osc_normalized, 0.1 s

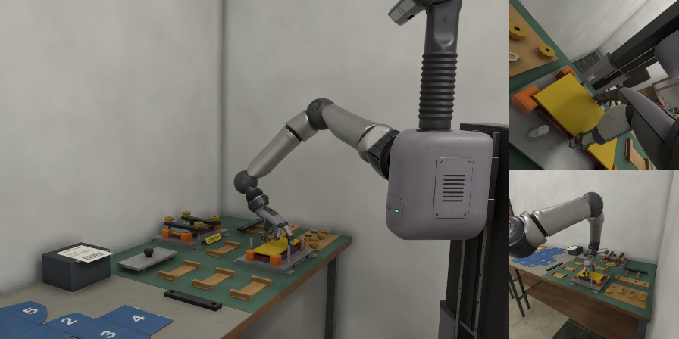R 316 -377 895, -1 -1 -100, -83 56 1, 72, tips 13 -2 105, 20 83 106, 4 82 105, -8 36 47. Base. Camera 487 902 1307, -8 -99 -15, -100 8 2

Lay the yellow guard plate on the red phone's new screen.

[0.000, 0.000, 0.000, 0.000, 0.000, 0.000, -0.41, 0.000, 0.000, 0.000, 0.000, 0.000, 0.000, 0.000, 0.000, 0.000, 0.000, 0.000, 0.000, 0.000, 0.000, 0.000]
